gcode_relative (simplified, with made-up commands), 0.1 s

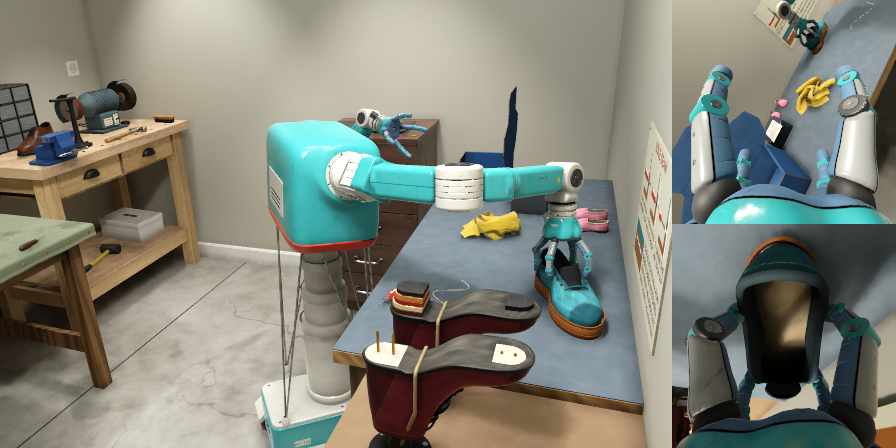R 427 -558 68, -5 -18 -98, 48 -87 13, 97, tips 0 -57 124, 54 0 123, 0 53 123, -54 0 122. L 372 175 245, 33 -93 -16, -94 -31 -11, 126, tips 0 73 123, 73 0 123, 0 -73 123, -73 0 123. Base. Camera -372 -1543 668, 25 90 -36, 96 -29 -6

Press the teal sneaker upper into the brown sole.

T1 G91 G1 X-0.1 Y0.0 Z-1.2 A0.0 B0.0 C0.0 S81.8
T2 G91 G1 X-0.4 Y0.1 Z0.1
